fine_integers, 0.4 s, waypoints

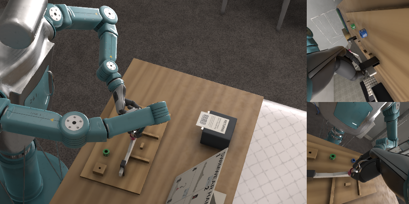R 523 1 113, 0 0 -100, -83 56 0, 12, tips 15 31 124, 24 59 125, 6 58 125. L 515 114 75, 93 1 -37, -1 100 1, 10, tips 19 -29 124, 19 -64 125, 6 -45 63. Base. Camera 848 -1118 1584, -15 65 -74, 95 29 6
52270,86,11272,14767,-27702,9,1193,1533,3117,12418,2383,5862,12540,612,5758,12503,51522,11398,7531,22,19487,178,996,1874,-2931,12385,1852,-6361,12500,603,-4493,6305,0,0,0

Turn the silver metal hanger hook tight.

52357,125,11175,7184,-30556,51,0,1634,4373,12120,2242,5117,12342,565,5239,12269,51508,11403,7210,27,19547,177,0,2366,-5791,11205,1998,-3621,11285,604,-4498,6301,-3,1,0
